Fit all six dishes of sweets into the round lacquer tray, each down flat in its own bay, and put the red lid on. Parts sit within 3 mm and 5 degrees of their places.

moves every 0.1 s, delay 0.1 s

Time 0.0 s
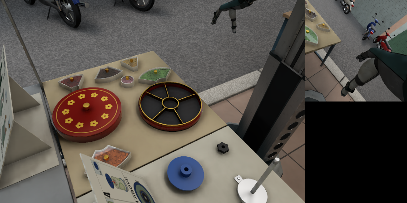C544 R589618498500600500435500576096t515488623i521606624m504606625e583488511

hold
B499500497
B495500487
B490500474
B486501461
B482501449
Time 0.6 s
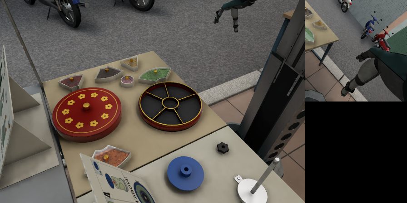C544 R593618502500600500439500579096t515488623i521606624m504606625e587488514

B478501439
R500500500 B474502431
B472502424
R502500501 B471502421
B471502421
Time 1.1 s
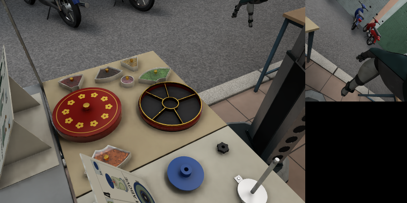C544 R619618517500600500460500591096t515488623i521606624m504606625e613488529

B471502420
B471502422
B473502428
B476502436
B480501445
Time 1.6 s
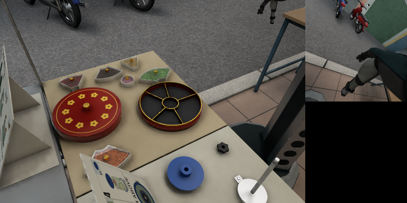C544 R652618526500600500486500599096t515488623i521606624m504606625e650488539

B484501456
R499500500 B488501468
R499500500 B493501481
B500500491
B511500489
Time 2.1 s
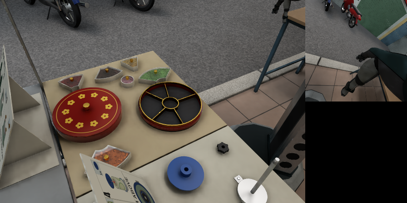C544 R666618527499600500498500600096t515488623i521606624m504606625e669488540

R498500500 B525500477
B539499463
R498500501 B551498451
B559497443
R500500501 B563497440
